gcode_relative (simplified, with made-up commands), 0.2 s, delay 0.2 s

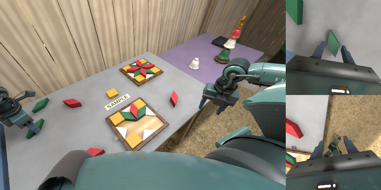R 258 -440 94, 0 0 -100, -77 -64 0, 63. L 561 288 31, 1 1 -100, -86 -51 -1, 53. Base. Head -26 48. Camera 100 -35 543, 60 -30 -74, -44 -90 0

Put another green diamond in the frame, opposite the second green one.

T2 G91 G1 X0.0 Y0.0 Z-1.4 A0.0 B0.0 C0.0 S7.9
